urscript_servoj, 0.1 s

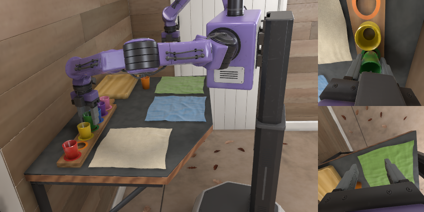R joints 165 19 -2 120 -11 -54 -69, 427 -303 142, 0 0 -100, -100 -8 0, 70. L joints 110 58 57 88 75 89 -92, 544 368 56, 0 0 -100, 100 -2 0, 47. Torso joints 749. Base. Camera -89 1148 540, 36 -83 -42, -93 -36 -8
servoj([2.8839, 0.3329, -0.0269, 2.0979, -0.1900, -0.9493, -1.1980]) # right
rq_move(66) # right
servoj([1.9208, 1.0208, 0.9899, 1.5378, 1.3160, 1.5464, -1.6062]) # left
rq_move(129) # left
set_torso([0.749])
set_base([0.000, 0.000, 0.0000])

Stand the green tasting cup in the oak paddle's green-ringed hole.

servoj([2.8861, 0.3333, -0.0270, 2.0977, -0.1889, -0.9517, -1.1978]) # right
servoj([1.9023, 1.0217, 0.9995, 1.5356, 1.3112, 1.5367, -1.6011]) # left
rq_move(139) # left
set_base([0.000, 0.000, -0.0003])
